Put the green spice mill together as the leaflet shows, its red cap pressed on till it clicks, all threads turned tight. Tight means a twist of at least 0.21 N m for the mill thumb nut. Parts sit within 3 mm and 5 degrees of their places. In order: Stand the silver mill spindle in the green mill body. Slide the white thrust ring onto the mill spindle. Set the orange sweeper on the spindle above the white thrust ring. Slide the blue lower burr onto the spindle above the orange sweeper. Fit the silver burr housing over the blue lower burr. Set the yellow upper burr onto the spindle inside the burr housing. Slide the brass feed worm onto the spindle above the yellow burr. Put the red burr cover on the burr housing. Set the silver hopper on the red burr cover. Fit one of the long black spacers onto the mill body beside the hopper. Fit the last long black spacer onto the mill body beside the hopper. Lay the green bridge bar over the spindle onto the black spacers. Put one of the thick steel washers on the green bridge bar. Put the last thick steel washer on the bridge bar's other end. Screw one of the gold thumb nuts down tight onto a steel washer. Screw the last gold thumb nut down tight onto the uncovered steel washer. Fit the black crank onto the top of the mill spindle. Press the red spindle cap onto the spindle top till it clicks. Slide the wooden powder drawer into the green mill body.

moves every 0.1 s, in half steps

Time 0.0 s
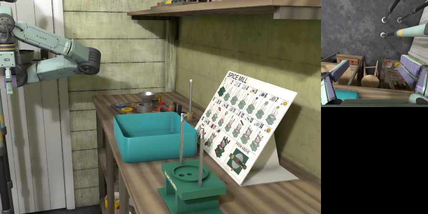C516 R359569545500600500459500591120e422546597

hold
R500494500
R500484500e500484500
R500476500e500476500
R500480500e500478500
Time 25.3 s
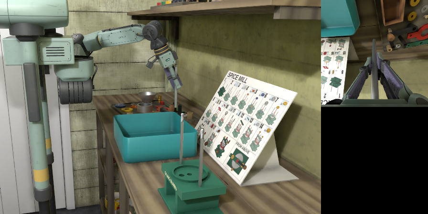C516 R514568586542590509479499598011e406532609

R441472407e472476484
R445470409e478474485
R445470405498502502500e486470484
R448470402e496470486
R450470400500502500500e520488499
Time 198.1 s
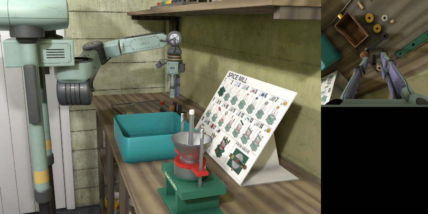C516 R514583616500600499523501597032e425539613

R514506557502498500500
R510508533502498500500e514498500
R508510515
R503508506
R502506502
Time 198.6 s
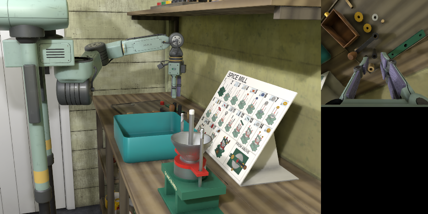C516 R515586622500600500522500598032e427541613

R500504500
hold
hold
hold
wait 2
R502516498
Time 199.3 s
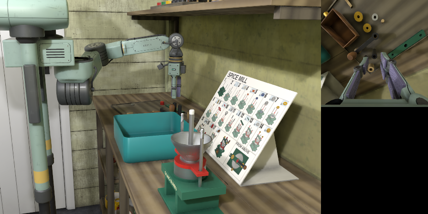C516 R515586622500600500522500598032e427541613

R502530498
R500538500
R498534500
R500526500
R502518500
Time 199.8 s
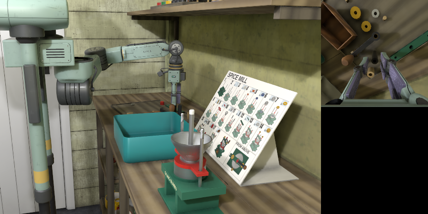C516 R516594622500600500522500598032e426545614

R500510500
hold
R500500500
R500500500500500500476
hold
R500500500
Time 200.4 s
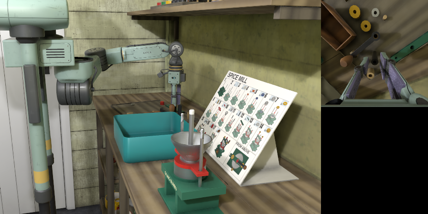C516 R515595622500600500522500598027e426546615

hold
hold
hold
hold
hold
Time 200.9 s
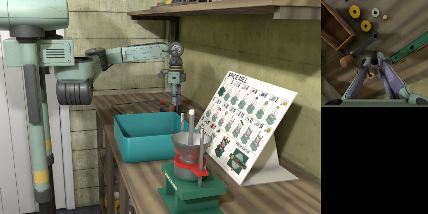C516 R516595622500600500522500598016e426546615

hold
hold
R500482500e499482496
R500460500
R496440497
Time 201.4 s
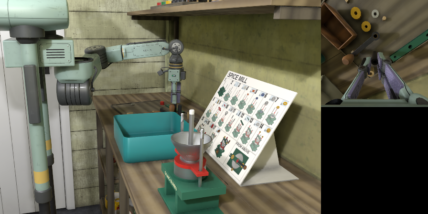C516 R516592622500600500522500598015e426543614

R487436492
R463448481500498500500
R441466464500496500500e442476492
R426478447500496502500
R422482432498496502500
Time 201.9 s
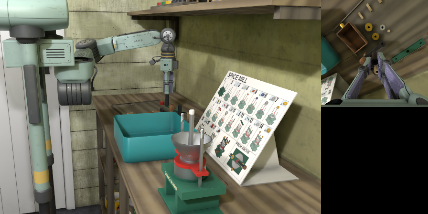C516 R504580615501600501520499598015e416537612

R427484419498496500500e431490485
R438484412498494500500e443484483
R453480403498494502500e464478485
R462476396e478474487
R471472393498496502500e492468487
